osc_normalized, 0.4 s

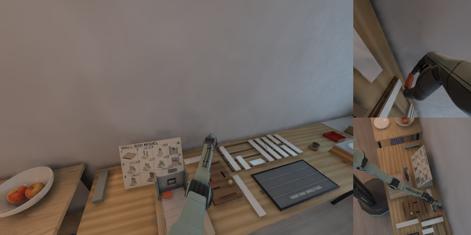R 564 -687 110, -19 -68 -71, 97 -26 -1, 33, tips 19 20 149, 20 90 150, 8 55 76, -14 52 68. Base. Head -30 33. Camera 107 -44 852, 73 -41 -55, -50 -87 0

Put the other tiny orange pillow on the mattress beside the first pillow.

[0.002, 0.002, 0.229, 0.000, 0.000, 0.000, 0.69, 0.000, 0.000, 0.000, 0.000, 0.000, 0.000, 0.000, 0.000, 0.000, 0.000, 0.000, 0.000, 0.000, 0.000, 0.000, 0.000, 0.000]
